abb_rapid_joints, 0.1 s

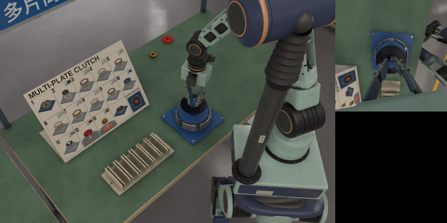R joints -26 23 29 126 -19 36 92, 266 297 118, 0 -1 -100, -40 -92 1, 29. Torso joints 349. Base. Camera -616 339 1130, 63 4 -78, 7 -100 0
MoveAbsJ [-26.2,22.9,28.7,125.6,-18.5,36.0,92.1], vmax, fine, tool0;
g_MoveTo 28.9;
Set_torso [348.7];
Set_base [0.0,0.0,0.0];

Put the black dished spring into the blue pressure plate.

MoveAbsJ [-26.4,23.4,28.4,125.7,-18.9,35.4,92.2], vmax, fine, tool0;
g_MoveTo 28.8;
